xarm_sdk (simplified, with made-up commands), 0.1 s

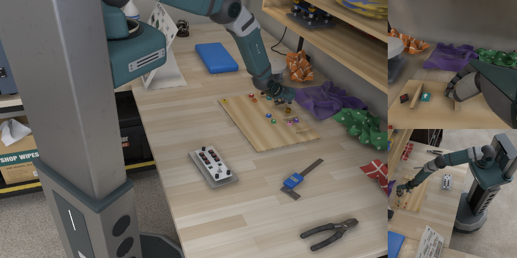R 740 -163 25, 43 33 -84, 61 -79 0, 2, tips 15 33 125, 16 57 126, 7 44 71. Base. Camera -430 -616 761, 64 49 -59, 62 -79 2
arm.set_servo_cartesian([740.1, -162.6, 25.3, 180.0, -33.0, 37.8])
arm.set_gripper_position(14)
arm.move_thumb(14.8, 33.5, 124.7)
arm.move_index(15.8, 56.7, 126.2)
arm.move_middle(6.6, 43.5, 71.0)
base.move(0.0, 0.0, 0.0)

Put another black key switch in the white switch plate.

arm.set_servo_cartesian([733.1, -154.8, 24.1, 180.0, -32.9, 38.3])
arm.set_gripper_position(0)
arm.move_thumb(15.1, 39.4, 123.7)
arm.move_index(16.3, 51.2, 124.8)
arm.move_middle(6.6, 43.5, 68.0)
